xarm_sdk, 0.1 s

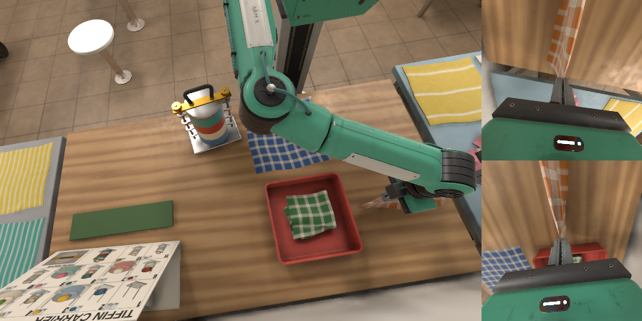R 650 55 133, 0 0 -100, 100 4 0, 2. L 643 288 134, 1 0 -100, -100 -4 -1, 2. Base. Camera 717 -327 763, -36 -1 -93, 15 99 -6
right.set_servo_cartesian([649.8, 54.5, 133.4, 179.9, 0.0, 92.1])
right.set_gripper_position(19)
left.set_servo_cartesian([642.6, 288.3, 133.9, -179.7, 0.2, -87.8])
left.set_gripper_position(14)
base.move(0.0, 0.0, 0.0)

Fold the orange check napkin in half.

right.set_servo_cartesian([634.7, 54.1, 146.8, 180.1, 0.0, 92.1])
right.set_gripper_position(0)
left.set_servo_cartesian([627.1, 288.0, 147.0, -179.9, 0.2, -87.8])
left.set_gripper_position(0)
